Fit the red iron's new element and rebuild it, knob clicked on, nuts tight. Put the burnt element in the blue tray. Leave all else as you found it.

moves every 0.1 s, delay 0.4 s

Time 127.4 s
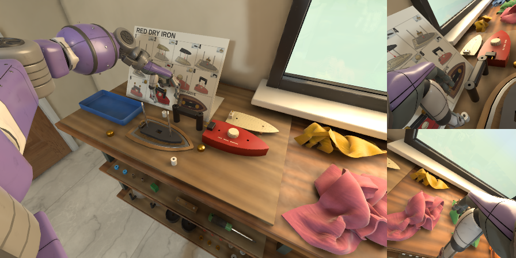C543 R594559265500600500566500575096t515488623i521606624m504606625r487607622e606543183 L475587395508599485408502461065t515494625i524413626m506413625r490460566e420533329 E541543

L493515458503481503500
L492526461503481503500
Re500500500 L491534468502481503500e484505480
L492537476503482503500
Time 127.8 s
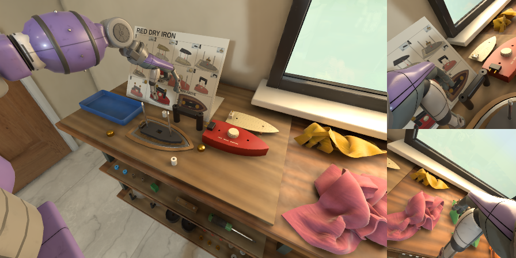C543 R594559265500600500566500575096t515488623i521606624m504606625r487607622e606543184 L477578382506600493423500437067t515495625i524413626m506413625r490460566e406530319 E541543

L494532485502485502500
L496525491501490501500
L498513496
hold
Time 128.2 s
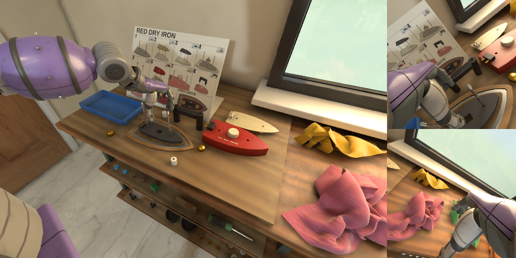C543 R594559265500600500566500575096t515488623i521606624m504606625r487607622e606543184 L473589368503600499442501418067t515495625i524413626m506413625r490460566e396531308 E541543

hold
hold
L499510500500500501500
L499519500t500497500i500501500m500503500
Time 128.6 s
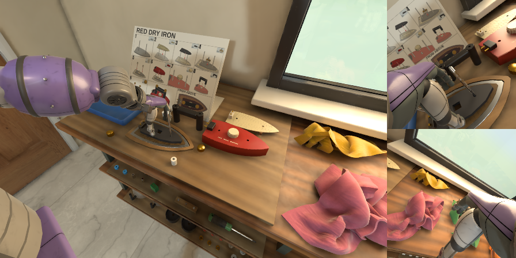C543 R594559265500600500566500575096t515488623i521606624m504606625r487607622e606543184 L471597364501600501453501412067t515495625i524413626m506413625r490460566e395532307 E541543

L499521500t500495500i500503500m500505500
L500516500
L500508500t500496500i500504500m500505500
Lt500496500i500504500m500505500
Li500504500m500505500
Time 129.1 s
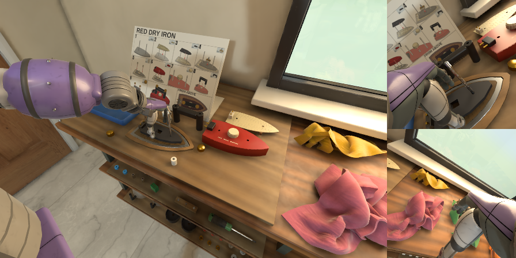C543 R594559265500600500566500575096t515488623i521606624m504606625r487607622e606543184 L471601364500600501453501412066t515494625i524413626m506413625r490460566e395532308 E541543

Li500504500m501500500
Lt501495500i500505500
Lt501500500m500499500
Lt501490499i500504499m500506499r500499499
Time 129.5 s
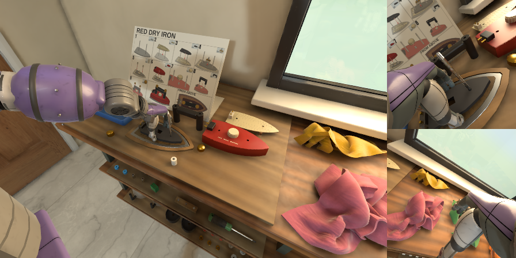C543 R594559265500600500566500575096t515488623i521606624m504606625r487607622e606543184 L471605364500600501452501412058t514491624i524417626m506419625r490460566e396532309 E541543

Lt501479498i499509499m499512498r500500497
L499503499t502469495i499514498m499515497
Lr500500497
Lt503469494i499515497m500516496r500500497
hold
Lr500500497
hold
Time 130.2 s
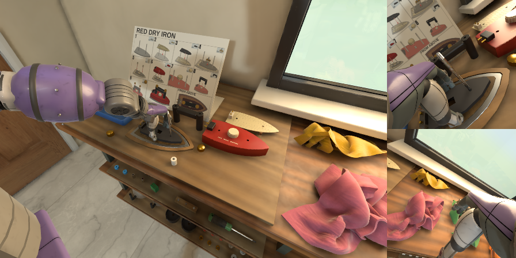C543 R594559265500600500566500575096t515488623i521606624m504606625r487607622e606543184 L471605364500600501452501412053t515489624i524421625m506421625r490460563e396532309 E541543

Lr500499497
hold
hold
L499499500r500499499
L499495500
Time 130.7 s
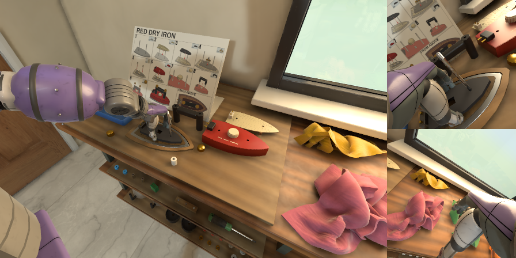C543 R594559265500600500566500575096t515488623i521606624m504606625r487607622e606543184 L471605364500600501453501412052t515488624i524421625m507421625r490460559e396532309 E541543

L500488500
L500480500t502470494r500499499
L500473500
L500469500
L500467500
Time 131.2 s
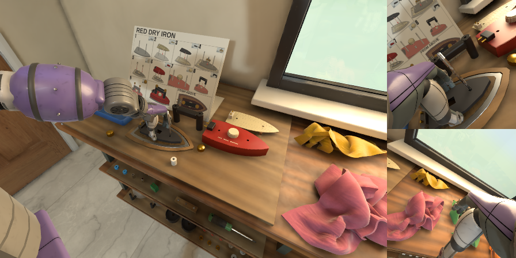C543 R594559265500600500566500575096t515488623i521606624m504606625r487607622e606543183 L471604364500600500453500412052t515488624i524421625m507421625r490458557e396532308 E541543

L500464500e496501496
L500464500e497502496
L500465500e498501498
L500467499500500500500e500500499
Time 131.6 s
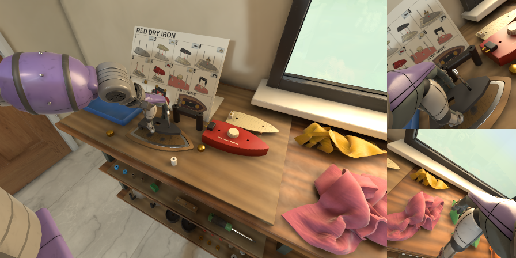C543 R594559265500600500566500575096t515488623i521606624m504606625r487607622e606543184 L471593364500600501453501412052t515488624i524421625m507421625r490457556e394531306 E541543

L501466499
L501470499
L503474498
L507479495500499500500
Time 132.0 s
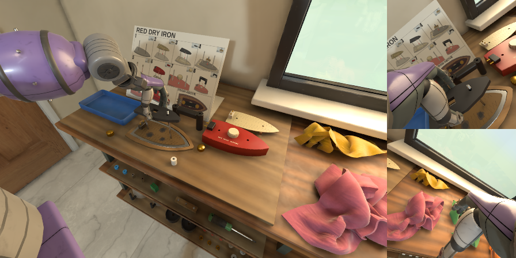C543 R594559265500600500566500575096t515488623i521606624m504606625r487607622e606543184 L471580364500600501452501412052t515488624i524421625m507421625r490457556e393531305 E541543

L512482491500498500500
L519487486500497500500
L524493482500496500500
L530499477500496500500
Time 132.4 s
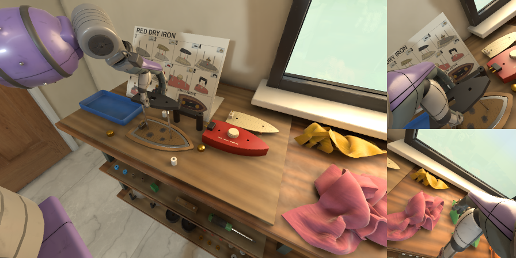C543 R594559265500600500566500575096t515488623i521606624m504606625r487607622e606543184 L471568364501600501453501412052t515488624i524421625m507421625r490457556e394531305 E541543

L532504475500496500500
L533508475500496500500
L533513475499496500500
L531516476499496500500
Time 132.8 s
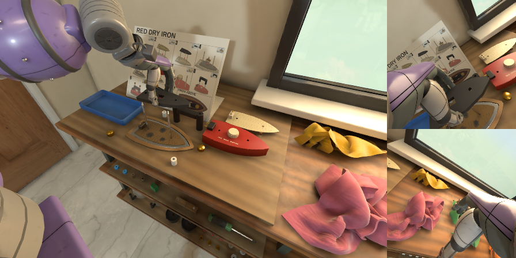C543 R594559265500600500566500575096t515488623i521606624m504606625r487607622e606543184 L479564357501600501457501410052t515488624i524421625m507421625r490457556e397530310 E541543

L530519477500496500500e531499525
L528522478500496500500e533499523
L527524479500496500500e535501522
L525528480499496500500e536504520
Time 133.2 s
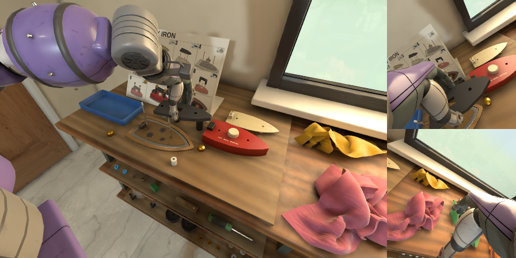C543 R594559265500600500566500575096t515488623i521606624m504606625r487607622e606543184 L493569347500600501462501407052t515488624i524421625m507421625r490457556e406528319 E541543

L522530482500496500500
L519533485500496500500
L515533488500496500500
L510531492500496500500
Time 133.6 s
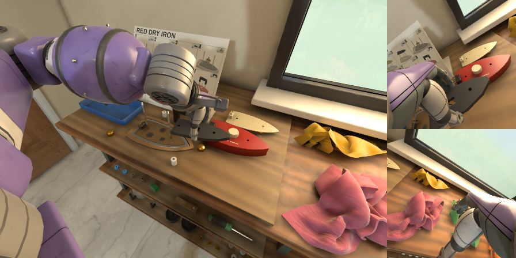C543 R594559265500600500566500575096t515488623i521606624m504606625r487607622e606542184 L504579338500600501468501405052t515488624i524421625m507421625r490457556e419528328 E541543

L507527494500497500500
L504521496500498500500
L502515498
L501510499500499500500
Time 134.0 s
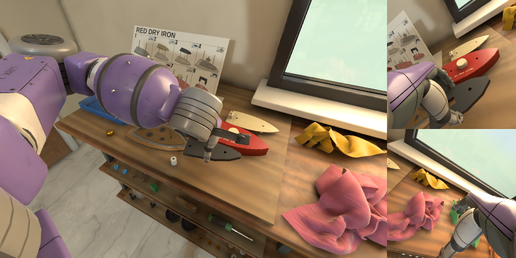C543 R594559265500600500566500575096t515488623i521606624m504606625r487607622e606542184 L511593332500600501474501404052t515488624i524421625m507421625r490457556e433533334 E541543

L500506500
hold
hold
hold
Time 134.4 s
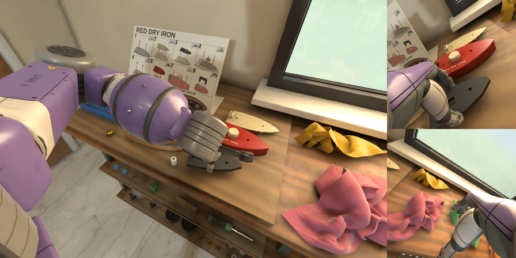C543 R594559265500600500566500575096t515488623i521606624m504606625r487607622e606542184 L513601331500600501476501403052t515488624i524421625m507421625r490457556e438538335 E541543

L500502500499500502500
L500506501499500503500
L501507500499500503500
L501506500t502477496i499511499m499512497
L500504500t500492500i500504500m500504500
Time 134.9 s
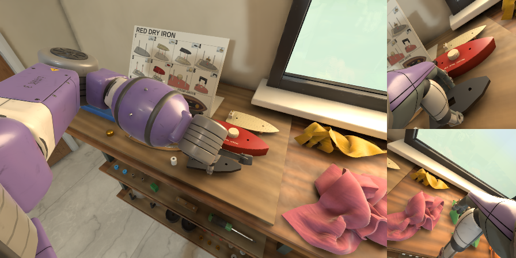C543 R594559265500600500566500575096t515488623i521606624m504606625r487607622e606542184 L513603331500600501477501403052t515488624i524421625m507421625r490457556e439539335 E541543

Lt500501500i500499500m500499500
Lt500501500i500499500m500499500
Lt500501500i500498500m500498500
Lt500502500i500498500m500498500
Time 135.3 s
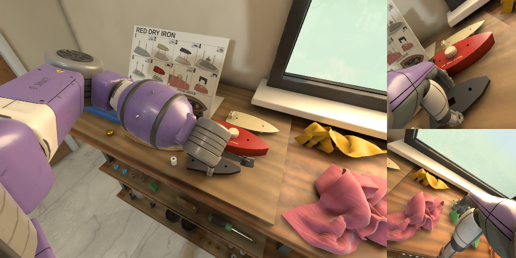C543 R594559265500600500566500575096t515488623i521606624m504606625r487607622e606542184 L513606331496600500477499403052t515488624i524421625m507421625r490457556e441540335 E541543

Lt500505500i500495500m500494500r500501502
Li500494500m500493500r500501505
Lt500503500r500502506
Lt500500499r500502506
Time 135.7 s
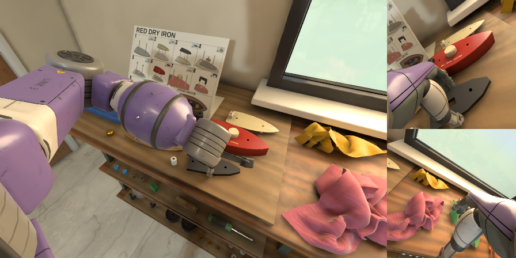C543 R594559265500600500566500575096t515488623i521606624m504606625r487607622e606542184 L513606331496600500477499403057t515491625i524419625m507419626r490457556e441540335 E541543

Lt500499500r500501505
hold
Lr500500502
Li499499500
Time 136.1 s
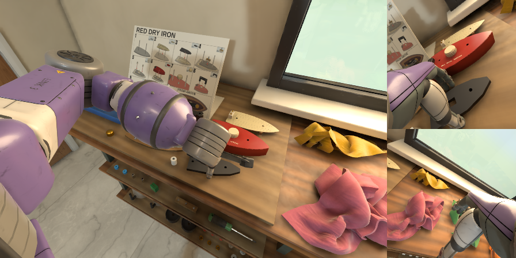C543 R594559265500600500566500575096t515488623i521606624m504606625r487607622e606543184 L513606331496600500477499403067t515495625i524413625m507413626r490459560e441540335 E541543

Lr500500501
L499497500t500498500i500503500m500503500e499496500
L497480501500501499500t500492500i500509500m500509500e492488499
L494462504500503498500t500489500i500512500m500512500e482479497
L488452509500504498500t500490500i500505500m500505500
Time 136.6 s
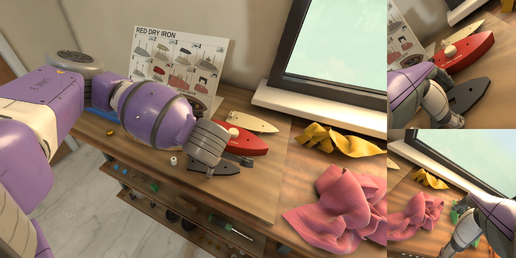C543 R594559265500600500566500575096t515488623i521606624m504606625r487607622e606543184 L513606331496600500477499403067t515494625i524413625m507412626r490460565e440540335 E541543

L481451514499504498500t500497500i500505500m500505500
L473454518499504498500t500497500i500502500
L467458522499504498500m500503499
L463466526499504498500t501488498i499506499m499507498r500500498
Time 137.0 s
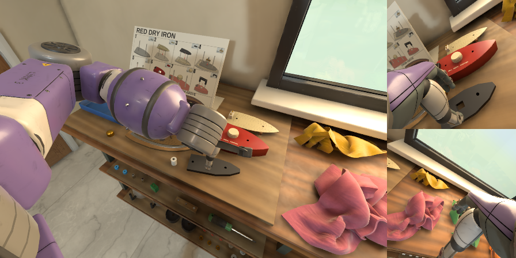C543 R594560265500600500566500575096t515488623i521606624m504606625r487607622e606543184 L511596332498600500474499403050t515486625i524422625m507421626r490460566e437536335 E541543

L459471529499504498500t500498500i500502500m500502500r499500500
L456478531499504497500t500501500i500499500m500499500r500500501
L455484531499504497500r500500501
L455490532500504498500m500498500
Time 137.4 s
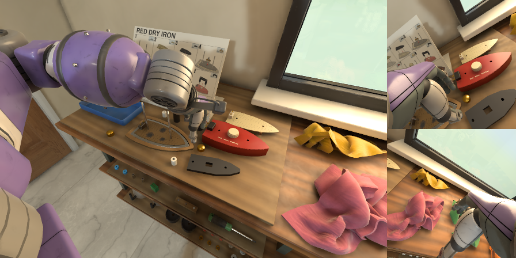C543 R594559265500600500566500575096t515488623i521606624m504606625r487607622e606543184 L500578340501600499469499405043t515482625i524424625m507425625r490460566e419529328 E541543

Re500500501 L453495533500504498500e475507468
L452503533499504498500e480508472
L453511532499504498500e485507476
L456521530500504498500e488503481
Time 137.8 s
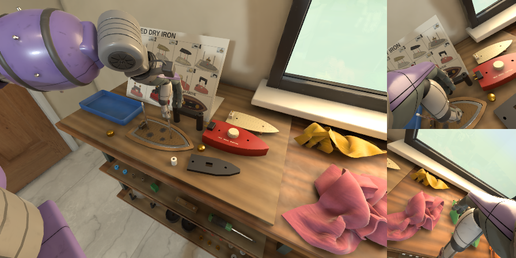C543 R594559265500600500566500575096t515488623i521606624m504606625r487607622e606543184 L483570353505600497463499407041t515481624i523425625m506425625r490460566e400529313 E541543

L462530526500504498500e492502488
L471541520500504498500e495502493
L482547513500503498500e498502498
L491543506500502499500e500501501
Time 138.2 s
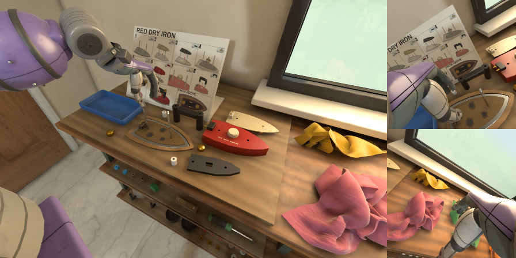C543 R594559265500600500566500575096t515488623i521606624m504606625r487607622e606543184 L464572366508600495458499409042t515482624i523424625m506425625r490460566e391531301 E541543

Re500501500 L497534502e502501503
L500518499
L501506500
hold
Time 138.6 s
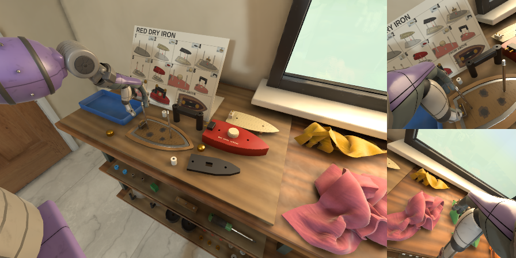C543 R594559265500600500566500575096t515488623i521606624m504606625r487607622e606542184 L453588374510599494453499412042t515482624i523424625m506425625r490460566e389532298 E541543

L500500500
L500501500
L500510500
L500519500500501500500t500497500i500503500m500503500
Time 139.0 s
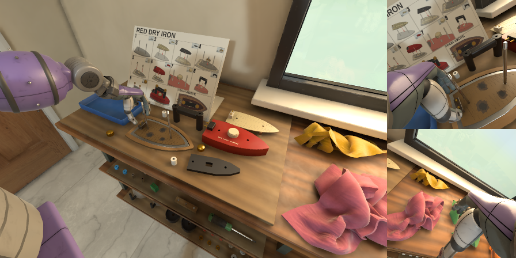C543 R594559265500600500566500575096t515488623i521606624m504606625r487607622e606543184 L453595374510599494453500412042t515482624i523424625m506425625r490460566e390533299 E541543

L500520500t500494500i500505500m500505500
L500515500
L499508499t500495500i500505500m500505500
Lt500496500i500505500m500505500
L500500500t500496500i500505500m500505500
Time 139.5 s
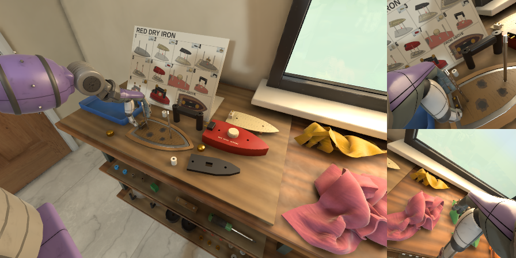C543 R594559265500600500566500575096t515488623i521606624m504606625r487607622e606543184 L453599374510599494452500412041t515481624i523425625m506425625r490460566e390532300 E541543

Lt500499500i500501500m500501500
Lt500493498i500502499m500502499r500500499
Lt501487497i499504499m500504498r500500497
Lt501484496i499506499m500506498
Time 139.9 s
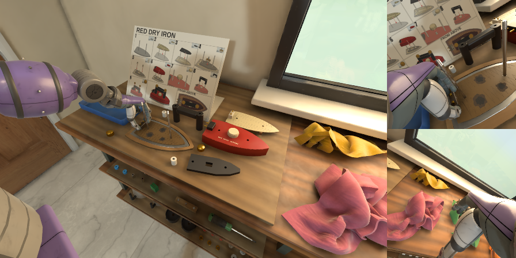C543 R594559265500600500566500575096t515488623i521606624m504606625r487607622e606543184 L453603374510599494452500412030t515476625i524431625m506431625r490460566e391532301 E541543

Lt501486497r500500497
L500500500500500499500t501486496i499508498m499508497r500500497
L500497500499500497500
L501492500498500495500r500500497
L501479500498500496500
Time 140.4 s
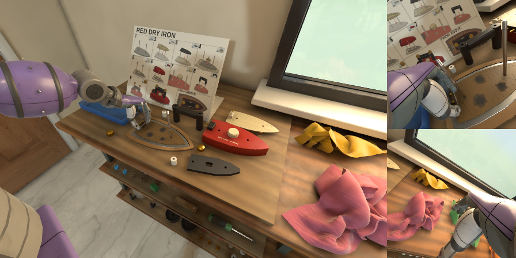C543 R594559265500600500566500575096t515488623i521606624m504606625r487607622e606543184 L453603374510599494452500412027t515474624i523432626m507431625r490460563e391532301 E541543

L500467500498500498500m500507498r500499497
L500461499499500498500e496501493
Re500497498 L500461500499500498500e497503494
L500462500r500499498e498502497
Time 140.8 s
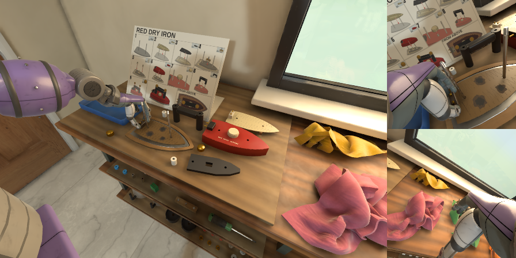C543 R594559265500600500566500575096t515488623i521606624m504606625r487607622e606543184 L453601374515599492452500412027t515474624i523432625m506432625r490460560e390532300 E541543

L500462500499500499500
L500466500
L500470500
L501471500
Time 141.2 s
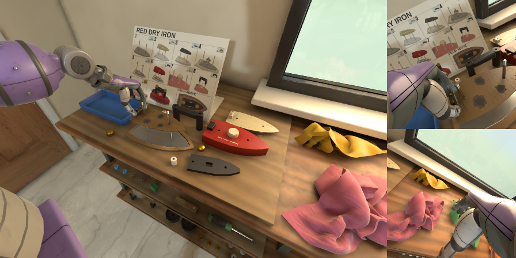C543 R594559265500600500566500575096t515488623i521606624m504606625r487607622e606543184 L453585374517598491452500412027t515474624i523432625m506432625r490459558e389533297 E541543

L501469500
L500479501
L500492501
hold
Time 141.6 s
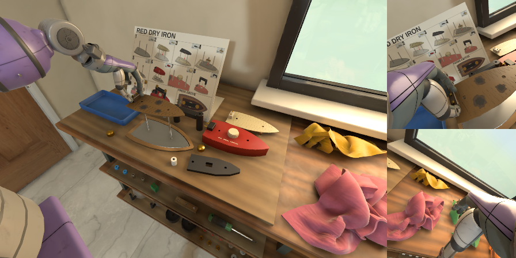C543 R594560265500600500566500575096t515488623i521606624m504606625r487607622e606542183 L453572373518598490452500412027t515474624i523432625m506432625r490458556e389533297 E541543

hold
hold
B501502500
B503508500
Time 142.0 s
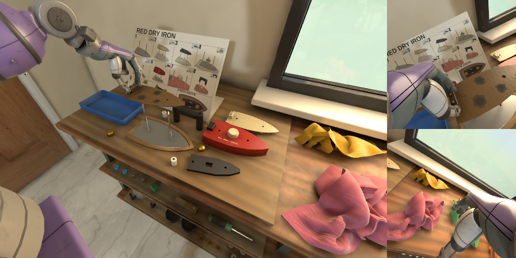C543 R594560265500600500566500575096t515488623i521606624m504606625r487607622e606542183 L453565374518598490452500412027t515474624i523432625m506432625r490458556e389532298 E541543

B505516500
B508524500
B510530500
L499501501 B511532500
B511532500
B510529500
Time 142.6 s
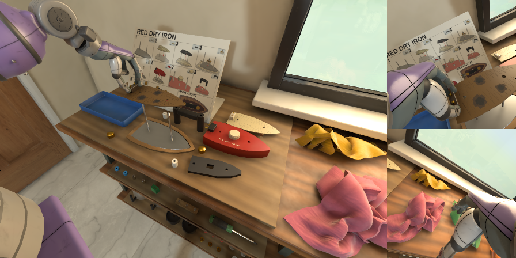C543 R594560265500600500566500575096t515488623i521606624m504606625r487607622e605543184 L453565374518598490452500412027t515474624i523432625m506432625r490458556e389532299 E541543

B508524500
B506516500
B503508500
hold
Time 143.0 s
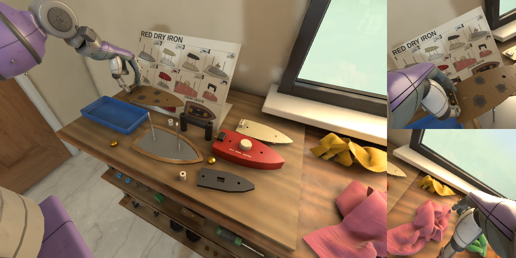C543 R594560265500600500566500575096t515488623i521606624m504606625r487607622e606542183 L453565374518598490452500412027t515474624i523432625m506432625r490458556e389532298 E541543

hold
hold
hold
hold
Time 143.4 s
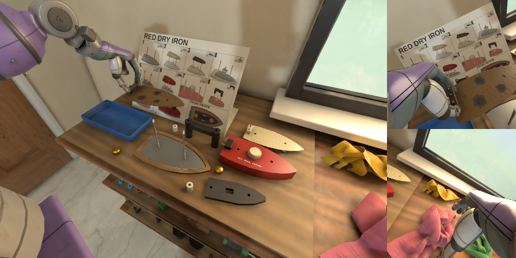C543 R594559265500600500566500575096t515488623i521606624m504606625r487607622e606542183 L453565374518598490452500412027t515474624i523432625m506432625r490458556e389532298 E541543

hold
L490495504
L479493509
L466498515
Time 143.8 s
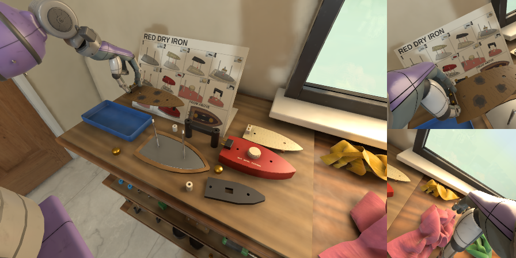C543 R594560265500600500566500575096t515488623i521606624m504606625r487607622e606542183 L453565374518598490452500412027t515474624i523432625m506432625r490458556e389532298 E541543

L458507519500500501500
L455514521
L456518520501500501500e500503502
L458521519e502504504
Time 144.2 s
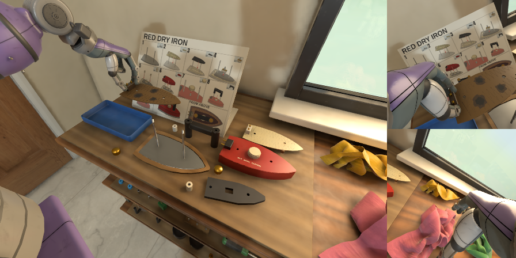C543 R594560265500600500566500575096t515488623i521606624m504606625r487607622e606542183 L449564375518598490452500412027t515474624i523432625m506432625r490458556e389532298 E541543

L458523519e504503507
Re500501500 L459527519e506502511
L463531517501500501500
L467536515
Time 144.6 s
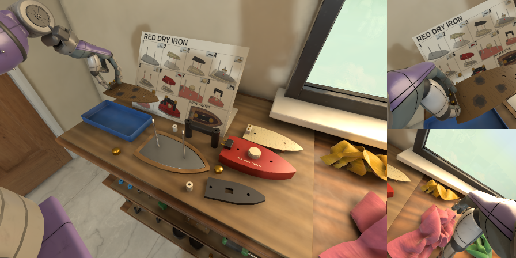C543 R594559265500600500566500575096t515488623i521606624m504606625r487607622e606542183 L432568384517598490452500412027t515474624i523432625m506432625r490458556e389532298 E541543

L473538512
L482533508
L491526504501500501500
L496514501
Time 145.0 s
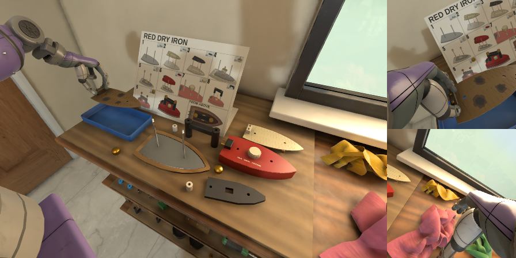C543 R594559265500600500566500575096t515488623i521606624m504606625r487607622e606543184 L415579391517598491452500412027t515474624i523432625m506432625r490458556e392533302 E541543

L499505500
L500500500
hold
L500501500
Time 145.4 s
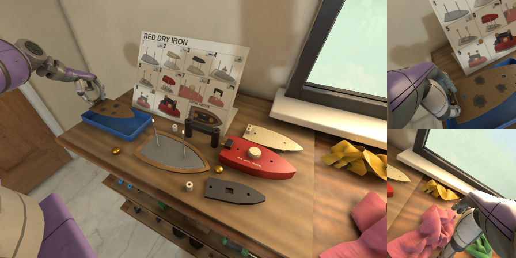C543 R594559265500600500566500575096t515488623i521606624m504606625r487607622e606543184 L407593395516598492452501412027t515474624i523432625m506432625r490458556e396533308 E541543

L501509499499500500500
L502517499
L502520500
L501520500
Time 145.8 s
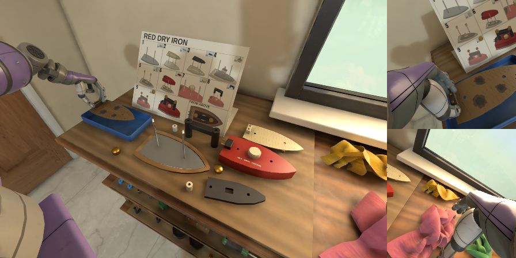C543 R594559265500600500566500575096t515488623i521606624m504606625r487607622e606543184 L407594395516598492452501412027t515474624i523432625m506432625r490458556e396533308 E541543

L500516500
L499510500500500501500t500489498i500506499m500505499r500499500
L500505499t500496500i500502500m500502500
Lt500501500i500499500m500499500r500501500
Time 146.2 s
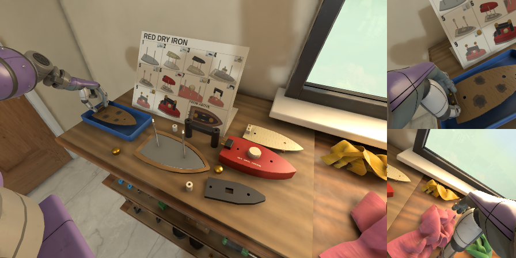C543 R594559265500600500566500575096t515488623i521606624m504606625r487607622e606543184 L408601395516598491452500412027t515474624i523432625m506432625r490458556e397534309 E541543

L500500500t500501500r500501500
Lt500502500i500498500m500498500
Lt500502500i500497500m500497500
Lt500505500i500494500m500495500r500500502
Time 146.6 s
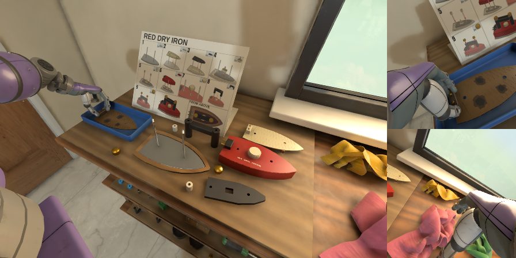C543 R594559265500600500566500575096t515488623i521606624m504606625r487607622e606543184 L408604395515598491452500413028t515475625i524432626m506432625r490457556e398534311 E541543

Lr500501505
Lm500497500r500501506
Lr500501506
Lr500501505
hold
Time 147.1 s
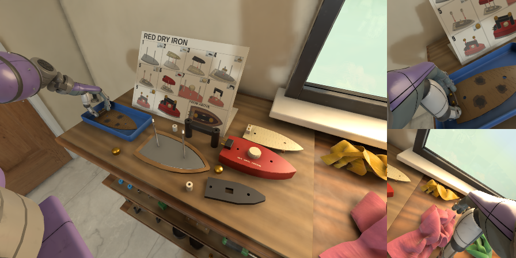C543 R594559265500600500566500575096t515488623i521606624m504606625r487607622e606543184 L408604395515598491452500412035t515478625i524428626m506428625r490458556e398534311 E541543

Lr500500502
hold
hold
hold
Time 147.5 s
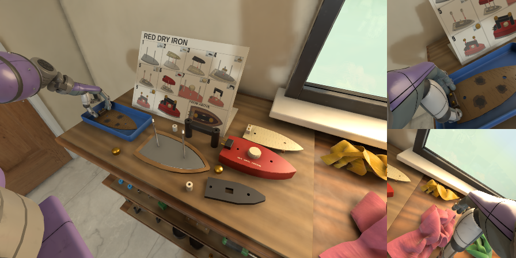C543 R594559265500600500566500575096t515488623i521606624m504606625r487607622e606543184 L408604395515598491452500413041t515481624i524425626m506425625r490460564e398534311 E541543

hold
L500501499
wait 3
L506484498
L513468495
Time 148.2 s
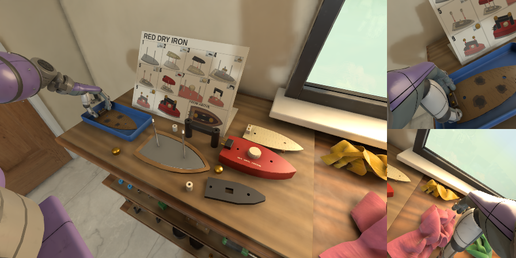C543 R594559265500600500566500575096t515488623i521606624m504606625r487607622e606543184 L408605395515598491452500413041t515481624i524425626m506425625r490460566e398534311 E541543

L521458491
L527457488501500501500e485499477
L533459486
L536461485501500501500
L538465483500500501500
